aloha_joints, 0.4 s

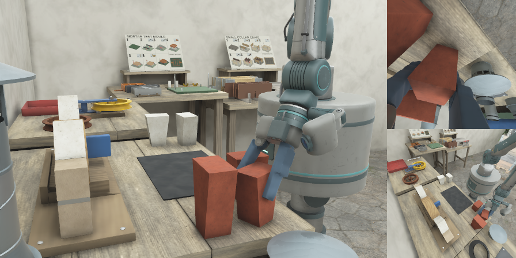R joints -62 40 135 31 -26 -5, 308 396 69, 42 30 -86, -58 81 0, 59. Torso joints 220. Base. Camera 558 984 346, -17 -96 -23, -98 18 0
[-1.076, 0.692, 2.358, 0.536, -0.460, -0.090, 0.66, 0.220, 0.000, 0.000, 0.000]

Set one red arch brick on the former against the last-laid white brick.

[-1.081, 0.509, 2.383, 0.780, -0.338, -0.350, 0.51, 0.220, 0.000, 0.000, 0.000]
